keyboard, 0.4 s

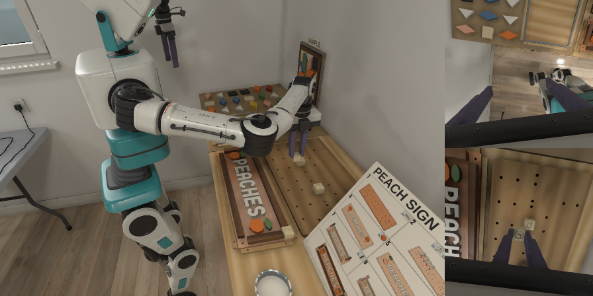R 230 566 763, 0 100 0, 99 0 14, 27. L -262 314 1205, 0 100 0, 41 0 -91, 128. Base. Camera 635, -4 56 82, 100 8 0

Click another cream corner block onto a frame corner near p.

R> a70 w64 x12
